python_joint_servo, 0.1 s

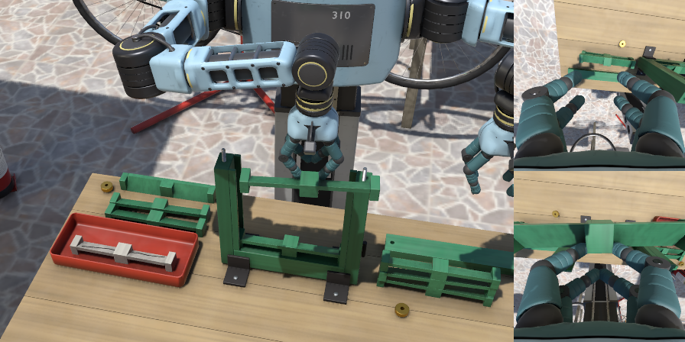R joints 96 18 -78 100 -82 102 -6, 402 -1 1151, -1 0 -100, -1 -100 0, 25, tips 18 -20 130, 19 21 130, -19 5 126, -19 -5 126. L joints 94 75 -77 118 -81 104 -46, 402 312 1141, 1 0 -100, 0 -100 0, 43, tips 19 29 131, 19 -29 131, -19 -29 131, -19 29 131. Torso joints 781. Base. Camera 1285 12 1987, -71 -9 -69, -11 99 -2
right.servo_j([1.673, 0.310, -1.362, 1.737, -1.428, 1.786, -0.109])
right.gripper.move(0.025)
right.move_thumb(0.018, -0.020, 0.130)
right.move_index(0.019, 0.021, 0.130)
right.move_middle(-0.019, 0.005, 0.126)
right.move_ring(-0.019, -0.005, 0.126)
left.servo_j([1.643, 1.312, -1.344, 2.052, -1.418, 1.816, -0.810])
left.gripper.move(0.043)
left.move_thumb(0.019, 0.029, 0.131)
left.move_index(0.019, -0.029, 0.131)
left.move_middle(-0.019, -0.029, 0.131)
left.move_ring(-0.019, 0.029, 0.131)
torso.move(0.781)
base.move(0.000, 0.000, 0.000)

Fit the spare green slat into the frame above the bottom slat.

right.servo_j([1.674, 0.313, -1.360, 1.748, -1.426, 1.786, -0.101])
right.gripper.move(0.010)
right.move_thumb(0.018, 0.001, 0.122)
right.move_index(0.019, -0.013, 0.113)
right.move_middle(-0.019, -0.011, 0.116)
right.move_ring(-0.019, 0.011, 0.116)
left.servo_j([1.645, 1.318, -1.342, 2.062, -1.414, 1.817, -0.806])
left.move_middle(-0.019, -0.028, 0.131)
base.move(-0.005, 0.000, -0.006)
